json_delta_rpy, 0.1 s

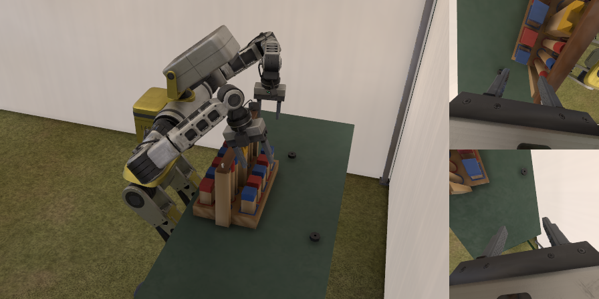R 407 -330 385, 39 0 -92, 92 2 39, 71. L 345 101 285, 0 -1 -100, -99 -13 0, 58. Base. Camera 641 -1367 1162, -25 78 -57, 95 30 0

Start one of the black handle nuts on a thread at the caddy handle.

{"left": {"position": {"x": 8.3, "y": 15.5, "z": -20.6}, "rotation": {"roll": -0.1, "pitch": 0.1, "yaw": 0.9}}}
